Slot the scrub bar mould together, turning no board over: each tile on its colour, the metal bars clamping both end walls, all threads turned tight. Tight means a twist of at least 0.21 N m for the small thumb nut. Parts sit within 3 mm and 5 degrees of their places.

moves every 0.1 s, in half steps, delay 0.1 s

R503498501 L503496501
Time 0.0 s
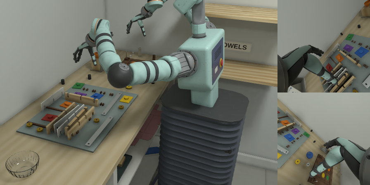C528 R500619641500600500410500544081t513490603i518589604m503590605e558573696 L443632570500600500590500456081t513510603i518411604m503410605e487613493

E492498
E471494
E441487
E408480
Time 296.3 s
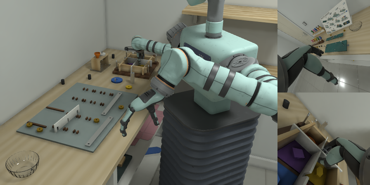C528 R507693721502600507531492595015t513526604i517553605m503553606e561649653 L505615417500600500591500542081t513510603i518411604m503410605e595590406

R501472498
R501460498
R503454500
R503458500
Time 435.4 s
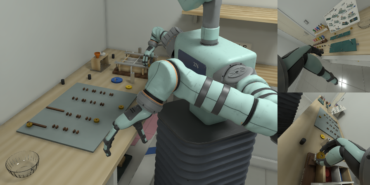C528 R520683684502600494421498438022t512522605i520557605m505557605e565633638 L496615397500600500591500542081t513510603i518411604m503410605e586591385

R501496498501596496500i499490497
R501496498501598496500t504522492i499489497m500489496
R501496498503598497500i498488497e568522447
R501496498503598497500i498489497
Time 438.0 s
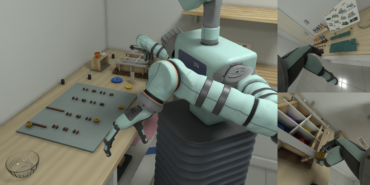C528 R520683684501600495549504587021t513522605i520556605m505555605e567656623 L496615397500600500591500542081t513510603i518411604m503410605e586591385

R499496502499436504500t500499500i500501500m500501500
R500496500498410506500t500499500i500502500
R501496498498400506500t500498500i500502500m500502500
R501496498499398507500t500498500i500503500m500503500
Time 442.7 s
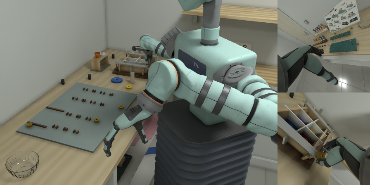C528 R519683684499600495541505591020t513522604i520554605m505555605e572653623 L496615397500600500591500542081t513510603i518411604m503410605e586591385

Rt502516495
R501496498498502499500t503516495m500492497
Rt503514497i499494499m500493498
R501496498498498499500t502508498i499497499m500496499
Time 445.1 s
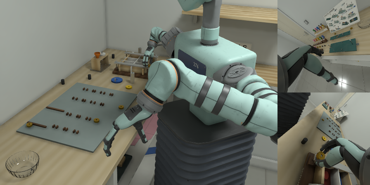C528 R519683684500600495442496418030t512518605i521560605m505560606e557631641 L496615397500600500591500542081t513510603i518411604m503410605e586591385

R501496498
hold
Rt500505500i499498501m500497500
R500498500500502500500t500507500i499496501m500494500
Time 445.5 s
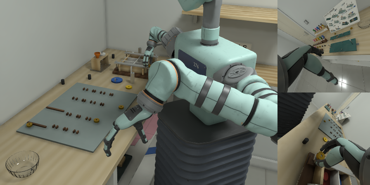C528 R519683684501600495443496418029t512518605i520560605m505560605e557631641 L496615397500600500591500542081t513510603i518411604m503410605e586591385

R500498500498506499500i500495500
R501496498500520497500t500504499i500497499m500499499
R500496497501538498500t501513496i499494498m500496498
R503498497501564498500t502522492i498491497m499492496e565528473
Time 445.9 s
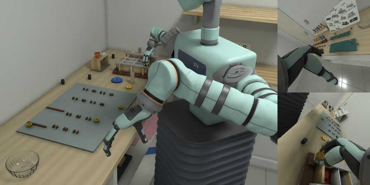C528 R519683684501600495431497428022t512522605i520556605m505556605e561632640 L496615397500600500591500542081t513510603i518411604m503410605e586591385

R503498497501586496500t504523492m499492497
R501496496501596496500t505523492i499491497m500492497
R500496497501598496500t506522492i499490497m500492497e575532445
R500496497501598496500
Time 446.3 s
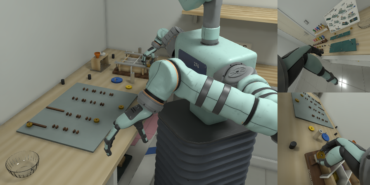C528 R520683684502600494401501489019t510524604i520556605m505555604e578639630 L496614397500600500591500542081t513510603i518411604m503410605e586591385

R500496497501598496500t506521492i499491497m500493497
R498496496501598496500t506520493e547510458
R498496496503598497500e520534459
R498496496503598497500t506518494i498492498m499494498e501542467
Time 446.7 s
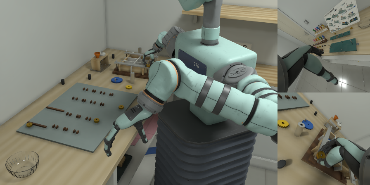C528 R520683684501600494420505559019t510524604i521556605m506555604e587643621 L496614397500600500591500542081t513510603i518411604m503410605e586591385

R497496497501598496500
R497496497502600494500t506518494e474528497
R497496497502600494500t506518494m500494498
R496496499499598494500
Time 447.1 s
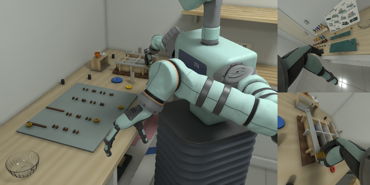C528 R520683684500600494482506598019t512524604i520556605m504555604e582650619 L496615397500600500591500542081t513510603i518411604m503410605e586590385

R496496499501596493500
R497496500501590493500e419534517
R497496500502578494500
R497494500501546496500
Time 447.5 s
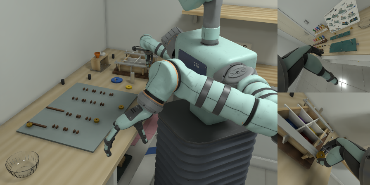C528 R520683684500600495547505588019t512524604i520556605m505555604e566658621 L496615397500600500591500542081t513510603i518411604m503410605e586591385

R497494500500516497500
hold
hold
R500496500500500500500
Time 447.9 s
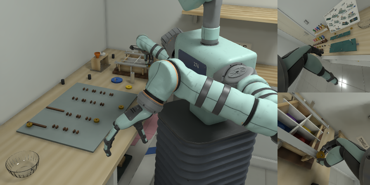C528 R520683684500600495553504585019t512524604i520556605m505555604e563659621 L496615397500600500591500542081t513510603i518411604m503410605e586591385

hold
R500496500
hold
R500498500
hold
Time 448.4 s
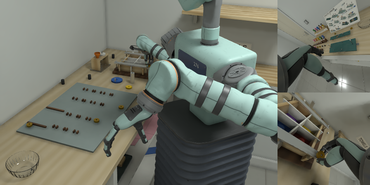C528 R520683684500600495553504585019t512524604i520556605m505555604e564659621 L496615397500600500591500542081t513510603i518411604m503410605e586591385

hold
hold
R500496500500498500500t504517495
R499496502499484502500t502508498i499496499m500497499
R497496503499464502500t500499500i500501500m500501500
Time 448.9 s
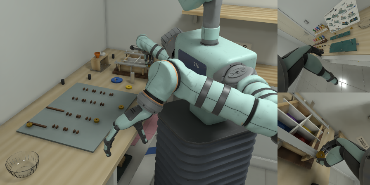C528 R520683684500600495551504586019t513524604i520557605m505555604e566658621 L496615397500600500591500542081t513510603i518411604m503410605e586591385

R499496502497436503500
R499496502498412506500t500499500i500502500m500502500
R500496500498400506500t500499500i500502500m500502500
R500496500499398507500t500498500i500503500m500503500
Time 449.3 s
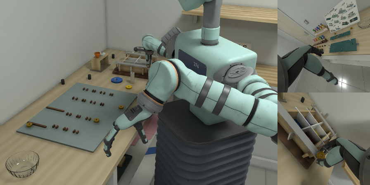C528 R519683684501600494500506600024t513521605i519559605m504557605e582648621 L496615397500600500591500542081t513510603i518411604m503410605e586591385

R501498498499400507500t500498500i500502500e547466489
R502496501499400507500t500498500i500499500m500501500
R503496503499400507500t500498500i500499500e499496504
R502498501498400506500e477510512
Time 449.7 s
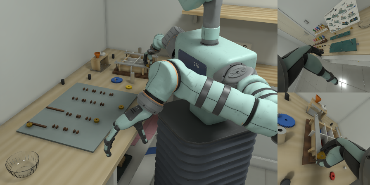C528 R519683684501600494437505578028t512519605i520560605m504559605e588642620 L496615397500600500591500542081t513510603i518411604m503410605e586591385

R500500500498398506500m501501500
R500498500499398507500i500501500
R500496500499400507500m501501501e444480550
R498496499501400506500
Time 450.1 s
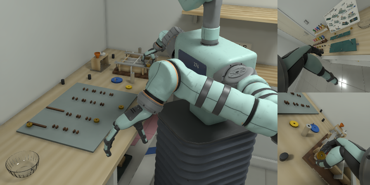C528 R520683684501600494401502512029t512518604i520560605m505560605e582641626 L496615397500600500591500542081t513510603i518411604m503410605e586591385

R498496499499400504500
R498496499499402504500
R498496499500414503500
R500496500500432503500
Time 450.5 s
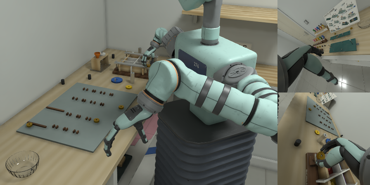C528 R519683684500600495425496434030t512518604i520561605m506560606e561633639 L496615397500600500591500542081t513510603i518411604m503410605e586591385

R501496498500462500500
R501496498501488498500
hold
hold
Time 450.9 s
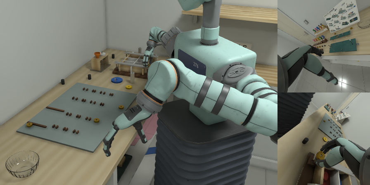C528 R519683684500600495443496418030t512518604i520561605m506560606e556631641 L496615397500600500591500542081t513510603i518411604m503410605e586591385

R501498498t500503500i500498500m500497500
R500498497498506499500t500505500i500496500m500494500
R500498497500520497500t500505500
R500498500501538498500t501500500i500496500
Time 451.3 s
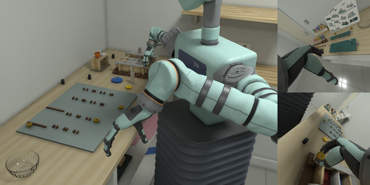C528 R519683684501600494440496420025t512520605i520558605m506557606e558632641 L496615397500600500591500542081t513510603i518411604m503410605e586591385

R501496498501562498500t501507499i500498500m500497499e561530472
R503496497501582496500t502519494i499493498m499492496
R503498497501592496500t503529489i499488496m499487494
R501496498501594496500
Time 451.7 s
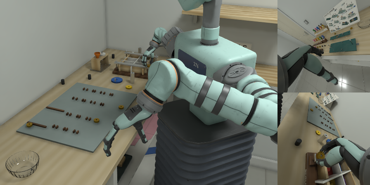C528 R519683684502600495408500460020t511522604i519555605m505554605e573638633 L496615397500600500591500542081t513510603i518411604m503410605e586591385

R500496497501594496500t505526490
R500496497503596497500t506524492e556522450
R500496497503596497500t506521493i498491497m500490496
R500496497501594496500t506519494i498492498m500491497e532512467
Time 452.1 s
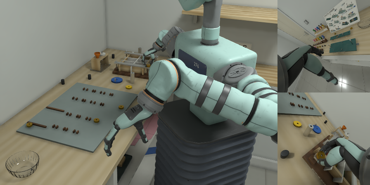C528 R520683684502600495405503531018t510524604i520555605m505554605e586642623 L496615397500600500591500542081t513510603i518411604m503410605e586591385

R498496496500594497500t506516496i498494499m500493498
R498496496501594496500t505513496i499495499m499494498e501516486
R498496496501594496500t505512497i499496499m499494498
R497498497501594496500t505509498m500495499e466530504
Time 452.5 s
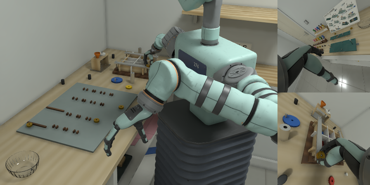C528 R520683684501600494442506581019t511523604i520556605m505555605e588644619 L496614397500600500591500542081t513510603i518411604m503410605e586591385

R497496497502594494500
R497496497501594493500t504510497m500495498
R496498499501588493500
R496496499501576493500
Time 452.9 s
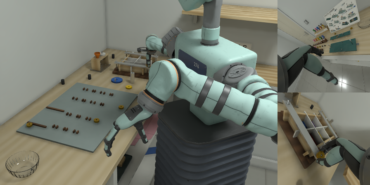C528 R520683684500600494518506598020t513523604i519556605m505555605e574653622 L496615397500600500591500542081t513510603i518411604m503410605e586591385

R497496500501546496500t503513496i499493498m500493497
R497496500t503516495i499492498m500492497
Rt504518495
Ri499492498m500491497
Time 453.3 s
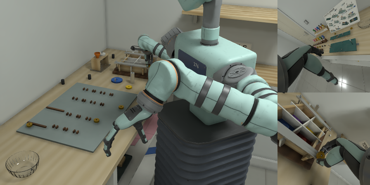C528 R520683684500600495544504590020t512523604i519556605m505554605e568656622 L496615397500600500591500542081t513510603i518411604m503410605e586591385

R500498500500500500500
hold
hold
hold
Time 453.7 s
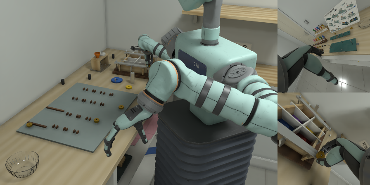C528 R520683684500600496544504590019t512523604i519556605m505554605e569656622 L496615397500600500591500542081t513510603i518411604m503410605e586591385

R497496500498484499500t503515496i499493498m500493497
R497496500497464500500t501506499i500497499m500497499
R497498500497436503500t499500500i500501500m500501500
R498498499499414504500t500499500i500501500
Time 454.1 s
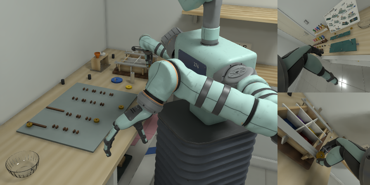C528 R520683684500600495533505594020t512523605i519556605m505554605e572654622 L496615397500600500591500542081t513510603i518411604m503410605e586591385

R498498499498404506500t501499500i500502500m500502500
R498498499498402506500t501498500i500502500m500502500
R498498499499404507500t500497500i500503500m500503500e534478489
R500496500499404507500t500497500i500503500e509500492
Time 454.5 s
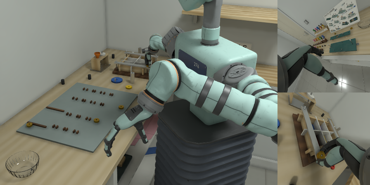C528 R520683684502600494456506589026t512521605i520559605m505558606e588644620 L496615397500600500591500542081t513510603i518411604m503410605e586591385

R500496500499402507500i500501500e493500505
R499498502501402506500m500502500
R502498501499404504500e470486535
R500498500498404506500
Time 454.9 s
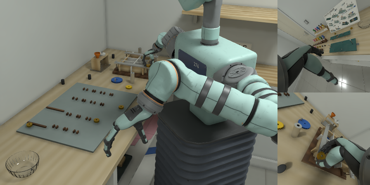C528 R520683684502600494407503536030t512518605i520561605m505560606e584642624 L496615397500600500591500542081t513510603i518411604m503410605e586591385

R498498499499402507500
R498496499501402506500
R498496499499404504500
R498496499499406504500
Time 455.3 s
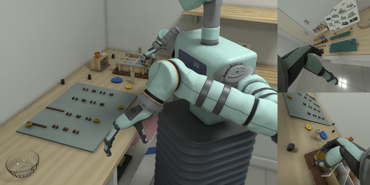C528 R520683684501600494407499463030t512518605i520561605m505561606e570636635 L496615397500600500591500542081t513510603i518411604m503410605e586591385

R498496499500416503500
R500496500500434503500
R501496498500462500500
R501496498
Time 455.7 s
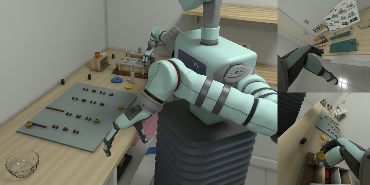C528 R519683684500600494439496421030t512518605i519561605m505561606e558631641 L496615397500600500591500542081t513510603i518411604m503410605e586591385

hold
hold
R501496498500502500500t500504500i500498500m500496500
R500498500500508500500t500506500i500496500m500494500
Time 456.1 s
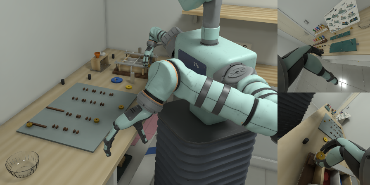C528 R519683684501600495443496418030t512518605i519561605m505561606e556631641 L496615397500600500591500542081t513510603i518411604m503410605e586591385

R500498500501520498500m500494500
R501498498501536498500t500500499i501496500e538520485
R501498496500564497500t501504499i501500500m500498499
R503498497501586496500t502513497i500497499m500495498
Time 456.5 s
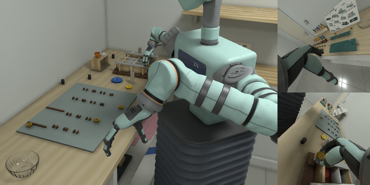C528 R519683684501600495431497428023t512520605i520557605m505555606e561633640 L496615397500600500591500542081t513510603i518411604m503410605e586591385

R503496497501596496500t503522494i499493498m500492496
R501496498501598496500t504526491i498490497m499488495e575532445
R501496498501598496500t504524492
R500496497501598496500t504522492
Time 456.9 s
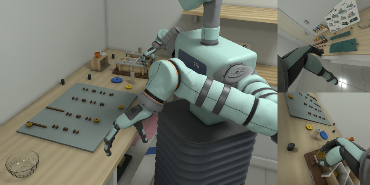C528 R519683684502600494400502498020t511523604i520555605m505555605e581640627 L496615397500600500591500542081t513510603i518411604m503410605e586591385

R500496497503598497500t503520493e547512458
R500496497503598497500t503519494i499492498m501490496e530514465
R498496499501598496500t503517495i499493499m501491497
R498496499501598496500t503516495i499494498m501492497e495516491
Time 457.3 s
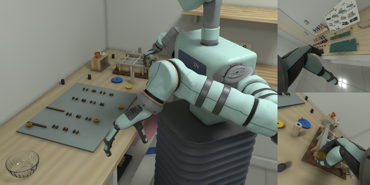C528 R520683684501600494426505567020t511523604i520556605m505555605e588643620 L496614397500600500591500542081t513510603i518411604m503410605e586591385

R500496497501598496500t502515496i499495499m500493498
R498496499501598493500t502512497i499496499m500494498
R498496499501598493500t502511497i499496499e441536516
R498496499501598493500t502511497
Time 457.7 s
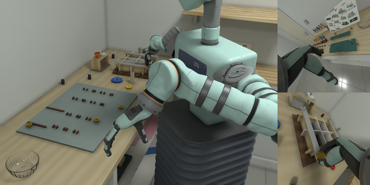C528 R519683684500600494491506599021t511522605i520556605m505556606e580649621 L496615397500600500591500542081t513510603i518411604m503410605e586591385

R498496499501592493500t502510498i499497499
R498496499502576494500t502511497i499496499m500492497
R498494499501544496500t502512497
R498494499500516497500t502513497
